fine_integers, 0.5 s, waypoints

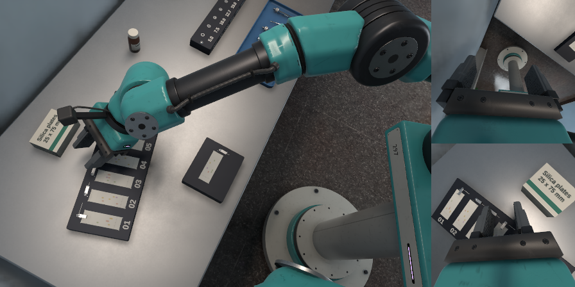R 903 -7 53, 54 47 -70, 65 -76 0, 40. L 646 290 223, 0 0 -100, 0 -100 0, 94. Camera 733 197 678, -12 -39 -91, -98 -10 17
90292,-697,5284,-25054,-9331,-10498,3977,64631,29019,22324,31412,1,-1,9400

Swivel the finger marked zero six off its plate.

88675,-9088,5645,-25054,-9325,-10486,3977,64628,29002,22333,31415,-1,1,9400
